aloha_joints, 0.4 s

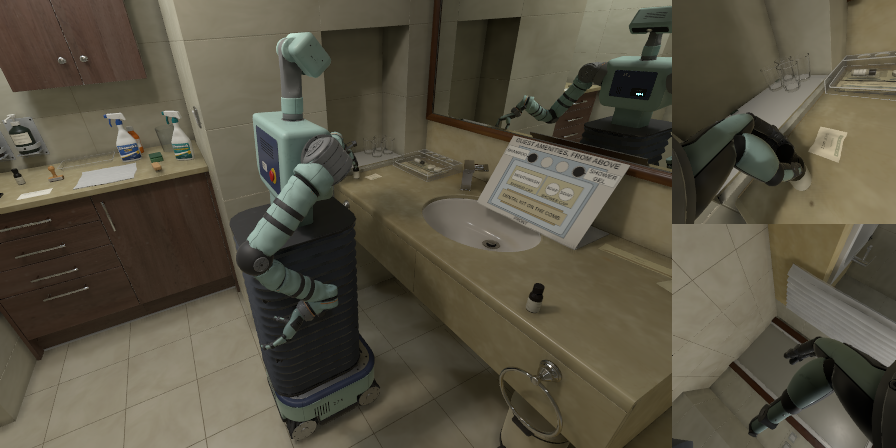R joints -52 14 -15 102 69 -147 158, -211 -230 234, -71 62 -34, -60 -78 -18, 81, tips 13 -10 103, 18 89 104, 3 90 105. L joints 6 28 13 115 38 -96 98, 464 424 429, 40 -23 -89, -49 -87 0, 16, tips 13 -24 104, 18 -52 105, 3 -53 105. Torso joints 285. Base. Camera -316 -998 1028, 36 79 -50, 89 -45 -6
[0.106, 0.492, 0.218, 2.014, 0.659, -1.677, 1.715, 0.20, 0.013, -0.024, 0.104, 0.018, -0.052, 0.105, 0.003, -0.053, 0.105, -0.905, 0.241, -0.266, 1.783, 1.208, -2.572, 2.757, 1.00, 0.013, -0.010, 0.103, 0.018, 0.089, 0.104, 0.003, 0.090, 0.105, 0.285, 0.000, 0.000, 0.000]

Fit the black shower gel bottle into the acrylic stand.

[0.247, 0.493, 0.290, 1.935, 0.655, -1.840, 1.817, 0.02, 0.014, -0.041, 0.099, 0.017, -0.040, 0.101, 0.004, -0.045, 0.102, -0.904, 0.240, -0.266, 1.783, 1.208, -2.572, 2.758, 1.00, 0.013, -0.010, 0.103, 0.018, 0.089, 0.104, 0.003, 0.090, 0.105, 0.285, 0.000, 0.000, 0.000]
